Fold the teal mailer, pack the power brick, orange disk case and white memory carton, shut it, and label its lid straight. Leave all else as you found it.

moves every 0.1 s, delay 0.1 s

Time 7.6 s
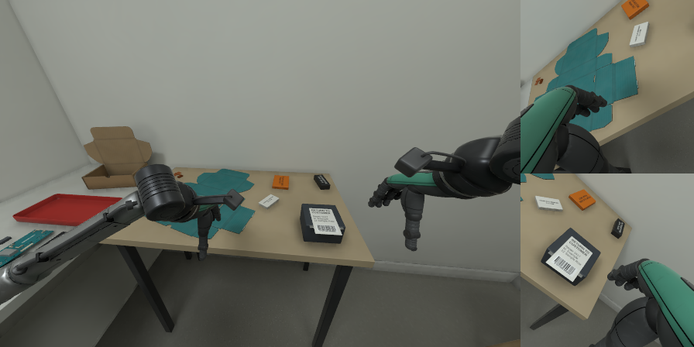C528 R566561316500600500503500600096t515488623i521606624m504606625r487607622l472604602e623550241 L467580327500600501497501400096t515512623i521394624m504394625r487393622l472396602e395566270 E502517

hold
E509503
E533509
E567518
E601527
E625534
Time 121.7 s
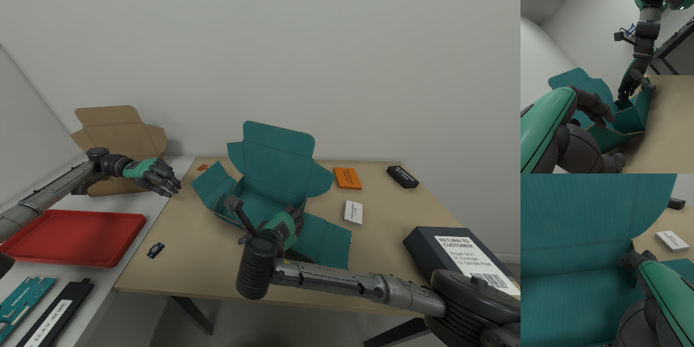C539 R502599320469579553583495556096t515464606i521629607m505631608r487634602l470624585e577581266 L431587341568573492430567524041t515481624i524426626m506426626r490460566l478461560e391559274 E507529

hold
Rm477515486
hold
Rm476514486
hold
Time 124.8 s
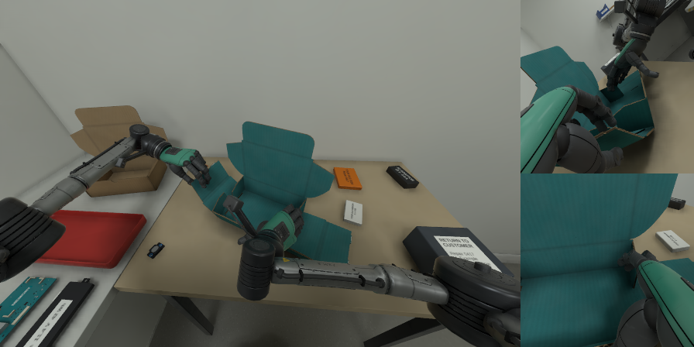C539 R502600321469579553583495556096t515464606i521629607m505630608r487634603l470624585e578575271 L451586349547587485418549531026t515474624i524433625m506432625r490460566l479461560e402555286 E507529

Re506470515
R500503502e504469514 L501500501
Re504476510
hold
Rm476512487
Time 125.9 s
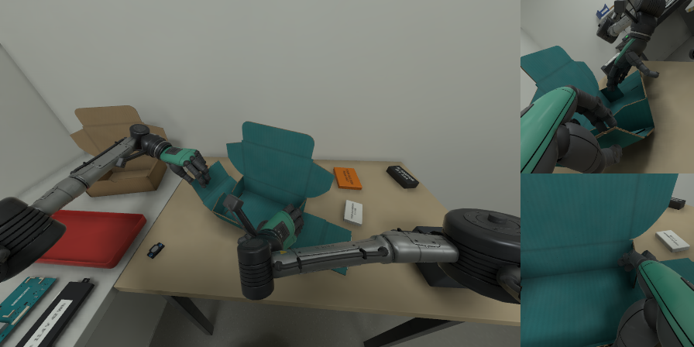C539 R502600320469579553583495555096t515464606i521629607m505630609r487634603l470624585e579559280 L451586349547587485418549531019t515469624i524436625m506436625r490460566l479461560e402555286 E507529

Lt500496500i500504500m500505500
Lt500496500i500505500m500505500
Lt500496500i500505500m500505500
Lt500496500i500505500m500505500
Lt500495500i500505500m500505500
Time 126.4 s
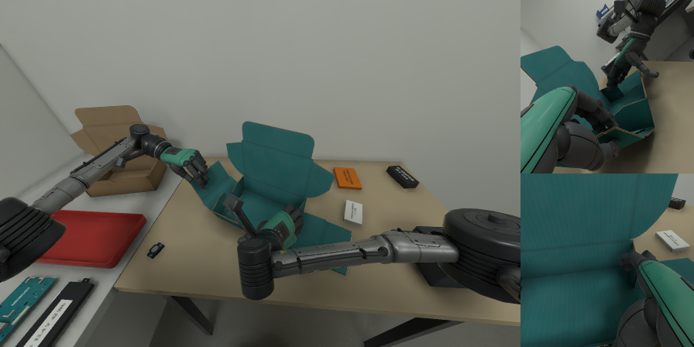C539 R502600320469579553583495555096t515464606i521629607m505630609r487634603l470624585e579559280 L451586349547587485418549531006t515464625i524442625m506443625r490460566l479461560e402555286 E507529

Lt500495500i500505500m500505500
Lt500500499i500505500m500500499
Lt500492497i499503499m500504498r500500499l500500499
Lt502481492i498506496m499509495r500500497l500500497
Lt503472487i497510494m499513493l501500497
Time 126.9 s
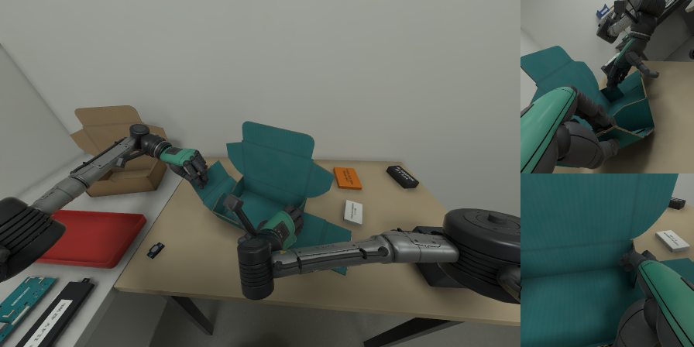C539 R502600320469579553583495555096t515464606i521629607m505630609r487634603l470624585e579559280 L451586349546587485418549531000t515462624i524448625m506446625r490460566l479461559e402555286 E507529

Li497511495m499514493r500500497
Lm499514492r500500497l501499497
Li498511495
Lr500500497
L500500500t506474488r500500497l500500498
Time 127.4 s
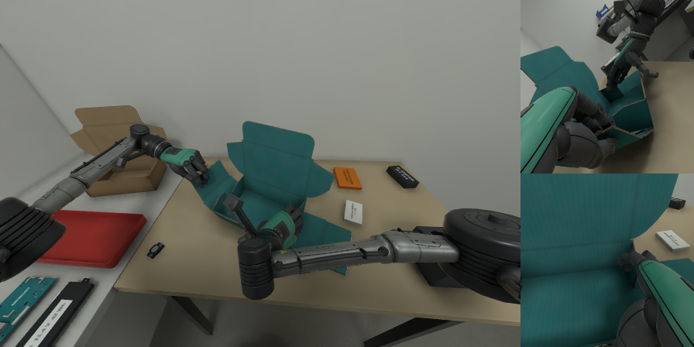C539 R502600321469579553583495555096t515464606i521629607m505630609r487634603l470624585e579559280 L451586349547587485418549531000t513460623i522449624m501446625r490460561l479460555e402555286 E507529

R501504501499499504500 L499500497500498500500
R501504500499498504500 L498500493500497500500r500499497l500500498
R502504499499497504500 L497501490499495500500
R502503499498496504500 L497501489499495500500e481498483
R502503499498495504500 L497501487500495500500m504514492r499499499l500499499
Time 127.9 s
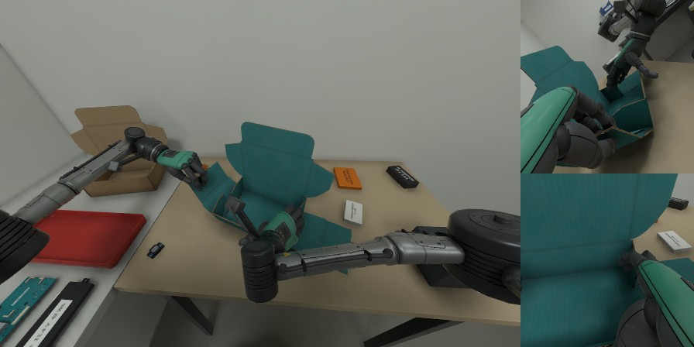C539 R502600320468579552581495558096t515464606i521629607m505630609r487634603l470624585e580559279 L450586345547587487417549527000t513460624i523449624m501446625r490459557l479460552e398556282 E507529

R501504499499495504500 L497500487500494500500
R501504498499496504500 L497501487500494500500
R501503499498496504500 L497500488500495500500r500498499l500499499
R501504500498496503500 L498500490499496500500
R501504500 L499500493499497500500
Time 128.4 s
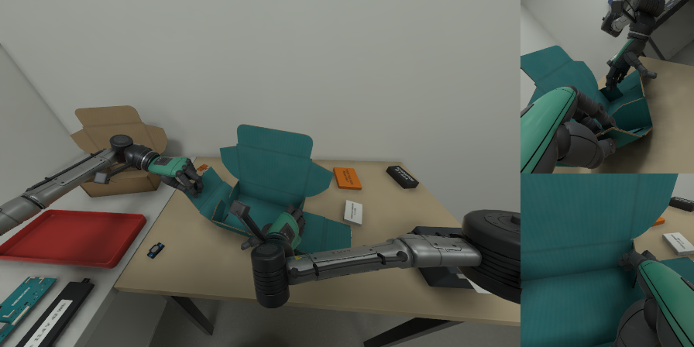C539 R503600318464579549577495564096t515464606i521629607m505630609r487633603l470624585e584558278 L449586339548587491415549520000t513460624i523449624m501447625r490458556l478459551e388555272 E507529

L500500497
Rt501500501 L500500499500499500500t506474488m504515491
hold
hold
hold
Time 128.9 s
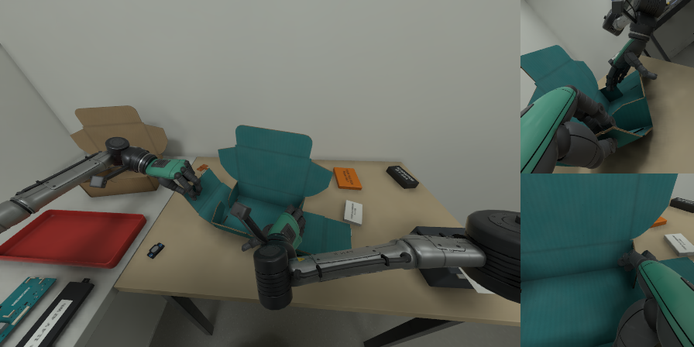C539 R503600318463579549576495565096t515464606i521629607m505630609r487633603l470624585e585557278 L449586337548587492414549518000t514460624i523449624m504446625r490457556l478458551e386554269 E507529

Lm501514492
hold
L499500501
Lt503474488m498513493
hold
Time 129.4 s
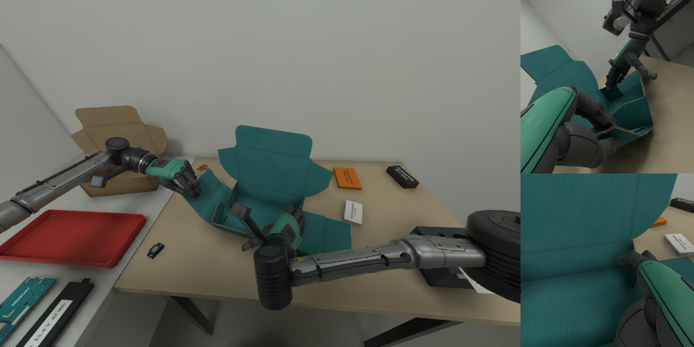C539 R503600318463579549576495565096t515464607i521629607m505630609r487633603l470624585e584557278 L449587337548587492414549517000t515460624i523448624m508447625r490457556l478458551e386554269 E507529

Rt500500499m476512486 L500500500
hold
R500503501498499504500 L499500498500499500500
R501503500498498504500 L499500494500498500500
R501504500499498504500 L499500490500496500500
R501504500499497503500 L499501488500495500500t504474488
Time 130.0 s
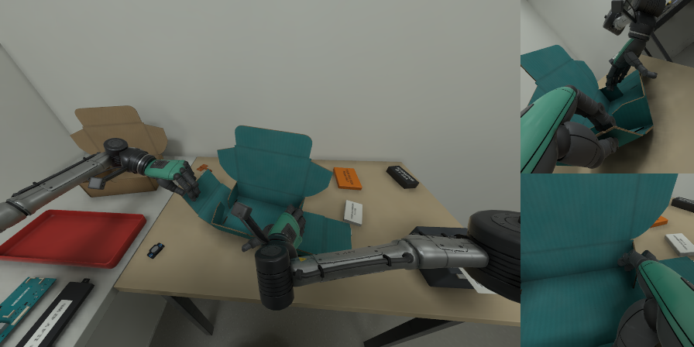C539 R503600318462579548575496566096t515463605i521629607m505630608r487633603l470624585e585557277 L449587336548587493414549516000t515460624i523448624m509447625r490457556l478458551e385554268 E507529

R501504499498496503500m476513487 L499501487500495500500
R502503499498496504500 L499501486499495500500
R502503500498497504500t500501501e510496496 L500501486499495500500
R501504500498497504500m476514487 L500501486500495500500
R501504500498497504500 L500501488500495500500
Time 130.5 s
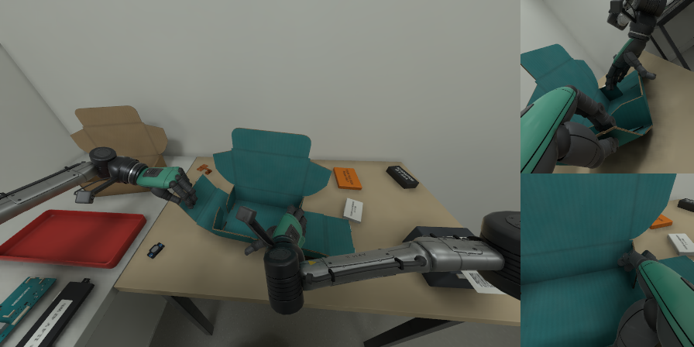C539 R504600317460579546571495570096t515463605i521629607m505629608r487633603l470624585e588556277 L448587329549587497413549508000t515460624i523448624m509447625r490457556l478458551e378549259 E507529

R501504500498497503500 L500501490500496500500
R501504501t501500501 L501500494t505474488m496514493
L500500498
L500500500499500500500
hold
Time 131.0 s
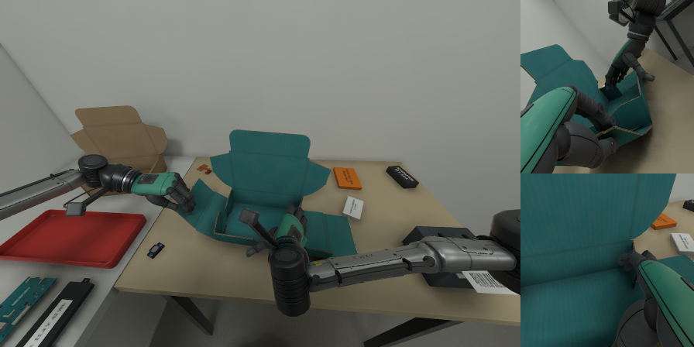C539 R504600316458579545569495573096t515464607i521629607m505630609r487633603l470624585e590555276 L449587325549587500413549504000t515460624i523448624m509447625r490457556l478458551e375545253 E507529

Lt505476489i498509496
R502504502 Lt502489496i499504498m498506497
R503504501t500500499 Lt500501500i500499500m500499500
R505504501
R506504502 L500500501t500501500i500498500m501498500
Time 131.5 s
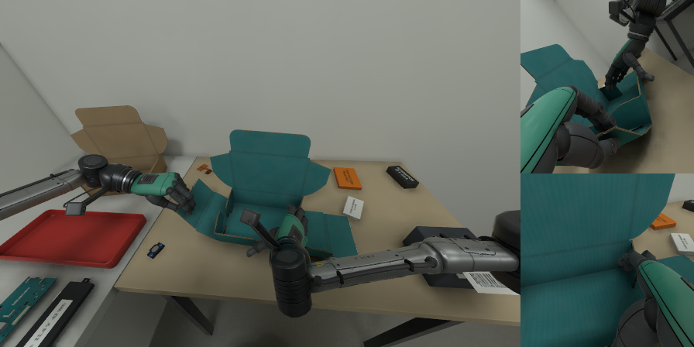C539 R505600316458579545569495573096t516464606i521629607m505630609r487633603l470624585e591555276 L449587325549587500413549503000t515462624i524447624m509446625r490457556l478458551e376545253 E507529

R506504502m475514486 L499499501t500501500i500498500m500498500
R506503502 L499497501t500503500i500496500m500497500
R504503501 L495490503t500510500i500490501m500490500r500502504l500502504
L490483505t500515500i500484501m499485500r500501503l500501503
L486480509501501499500t500515500i500484501m498485500r500502507l501502506
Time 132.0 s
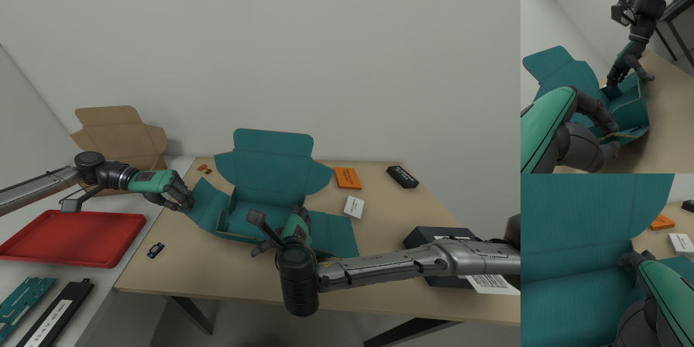C539 R507600316458579544568495573096t515464606i521629607m506630609r488633603l470624585e593554274 L447584326549587499413549503014t515468624i524440625m509438625r490458558l478459553e375544253 E507529

L484481511502502497500r500500504l501500503
L483487514502505493500m498495500r500500504l500500503
Rm475514485 L483495516503508489500r500500502l500500502
L484506515504509488500r500500502
L486515513504508490500
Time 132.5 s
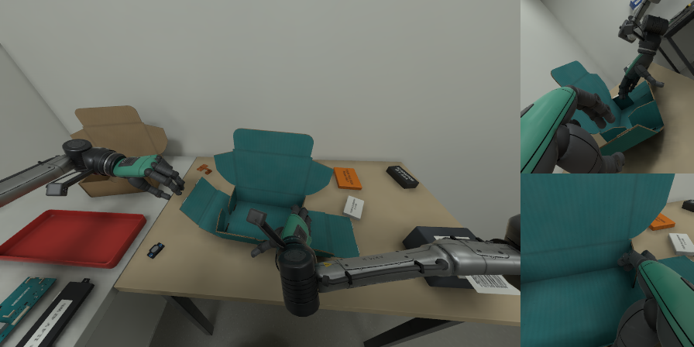C539 R507600316458579544568495573096t515464606i521629607m506630609r488633603l470624585e593554274 L438578332559581499420559513040t515480624i524426626m507425625r490459564l478460558e378548258 E507529

L490522509502505493500r500500502l501500501e512515515
L495527504500502496500r500501501
L497525501500500498500r500501501
L498520500500500499500
L499511500
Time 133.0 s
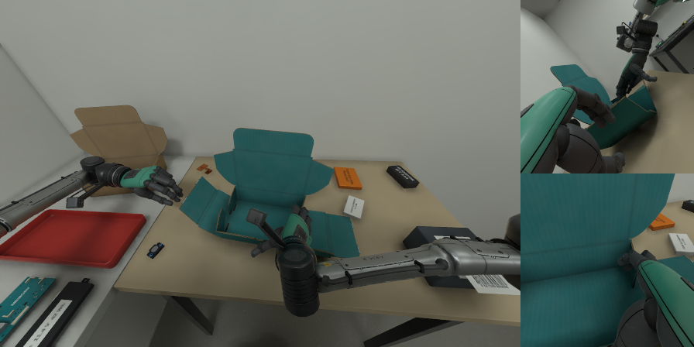C539 R507600316458579544568495573096t515464606i521629607m506630609r488633603l470624585e593554274 L434589335567574497428566519040t515481624i524426626m506425625r490460566l479460559e383556264 E507529

Ll500501501
hold
L501500501
Rm474515485r516467512 L501500501
L508502504500501500500
L519503508500503500500
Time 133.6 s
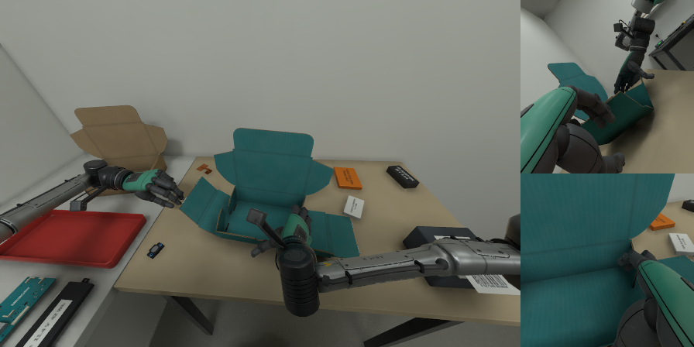C539 R507600316458579544568495573096t515464606i521629607m506630609r488633603l470624585e593554274 L434591335567574497428566519040t515481624i524426626m506425625r490460566l479461560e384557265 E507529

L523501507
L521496502
L519491498500500499500
Rm474515484 L519488497499500498500
L519488497499500498500e501506497
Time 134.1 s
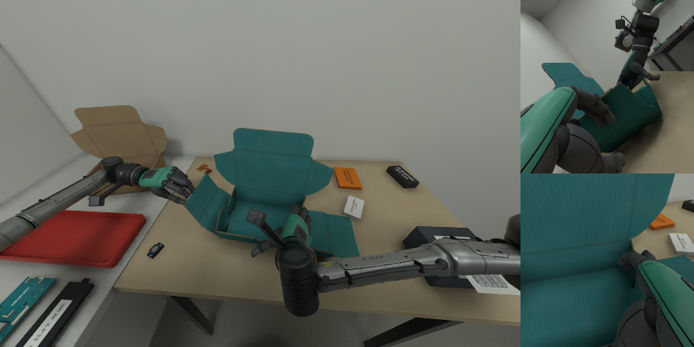C539 R507600316458579544568495573096t515464606i521629607m506630609r488633603l470624585e593554274 L445589337568574495429567521040t515481624i524426626m506425625r490460566l479461560e387559268 E507529

L517489497500500498500e503510497
L516491497500500497500
L515491497499500497500
L516492497
L518493497
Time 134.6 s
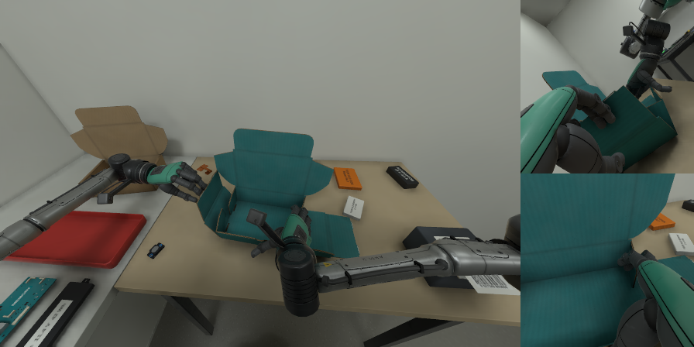C539 R507600316458579544568495573096t515464606i521629607m506630609r488633603l470624585e593554274 L454584335570571494432570520040t515481624i524426626m506425625r490460566l479461560e388562267 E507529

L518495497500500499500
L517496497500500498500
Rr515467512 L517496497e505509500
L518497497i500498500
L513499498
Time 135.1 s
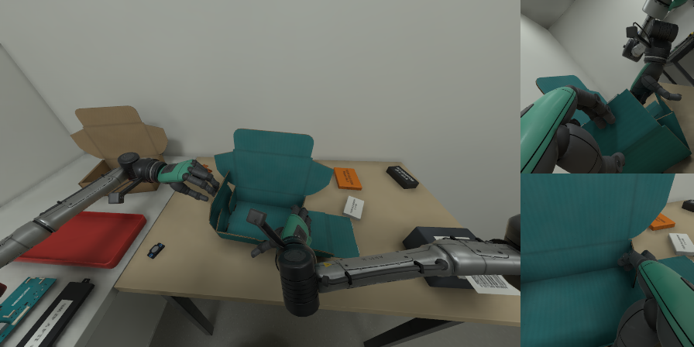C539 R507600316458579544568495573096t515464606i521629607m506630609r488633603l470624585e593554274 L463582333572569493433571520039t515481624i523427625m506425625r490460566l479461560e389565266 E507529

L506500499
hold
Li501498500
Li501498500
hold
R501502502 Li500498500
R501501503 L505500500
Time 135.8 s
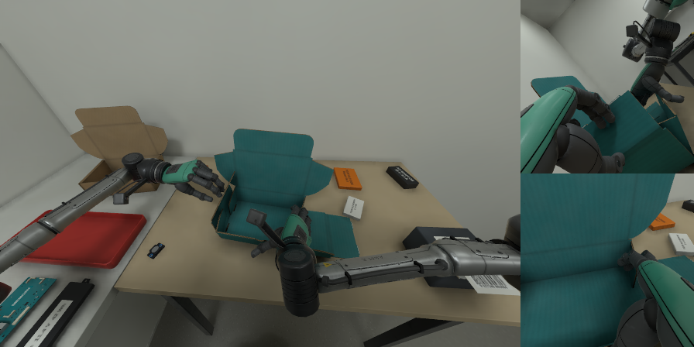C539 R507600316458579544568495573096t515464606i521629607m506630609r488633603l470624585e593554274 L465582333572569494433571520040t515481624i524426625m506425625r490460566l479461560e390566266 E507529

L512501499500500502500
R502501503 L516502498501500504500
L517504497501500506500
L516506497502499511500
L515509497503498516500i500501500
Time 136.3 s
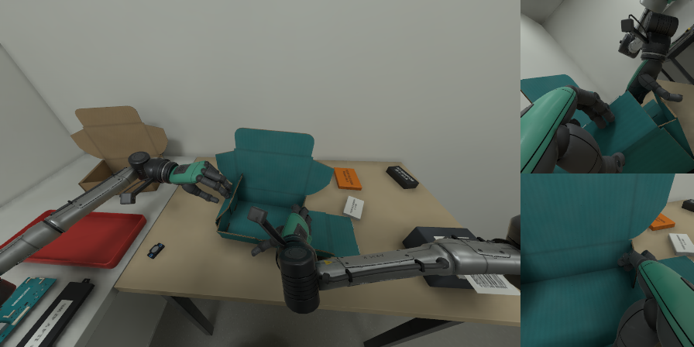C539 R507600316458579544568496573096t515464606i521629607m506630609r488633603l470624585e593554274 L471583332568573494429568521041t515481624i524424625m506425625r490460566l479461560e390566267 E507529

L513511497504498520500
L511513497505498522500
Rm475515484 L508514498505498522500i500501501
Rm475515483 L506516498504498520500i500501501
L505515498503498519500
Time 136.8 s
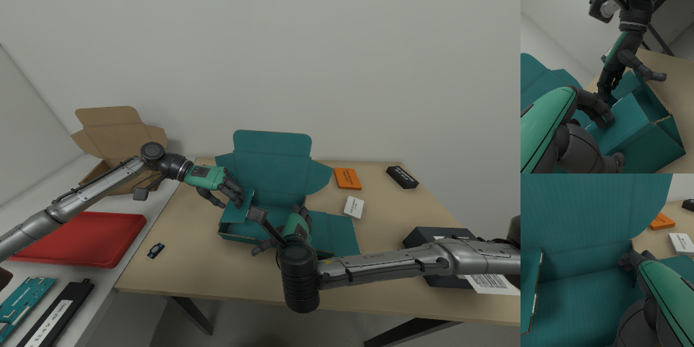C539 R507600316458579544568496573096t515464606i521629607m506630609r487633603l470624585e593554274 L476589331539592502410537522041t515481624i524425625m506425625r490460566l479461560e390561271 E507529

R500502501 L504517498503499519500e504492511
L504522499503499520500
L503527500503499520500
L501529500502499516500
L498530501i501496503
